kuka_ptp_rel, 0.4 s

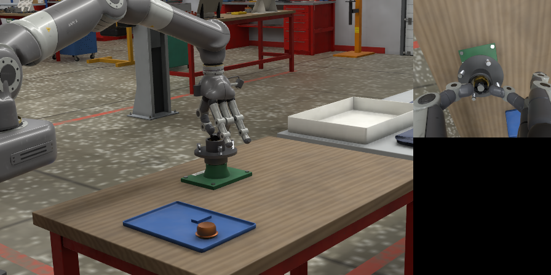R joints -3 69 -25 47 2 80 78, 803 -91 135, 0 0 -100, -47 -88 0, 29, tips 0 -28 159, 30 111 168, 0 24 161, -30 110 169. Torso joints 882. Base. Camera -849 -1024 599, 84 49 -24, 50 -87 -4

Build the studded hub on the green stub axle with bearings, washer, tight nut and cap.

PTP_REL {A1 3.15, A2 -0.72, A3 8.30, A4 -0.79, A5 -8.20, A6 -0.78, A7 -39.96}
GRIP(27.1)
SET_thumb({thumb_x 0.0, thumb_y 0.4, thumb_z -1.0})
SET_index({index_x 0.0, index_y 8.1, index_z -6.4})
SET_ring({ring_x 0.0, ring_y 4.5, ring_z -3.8})
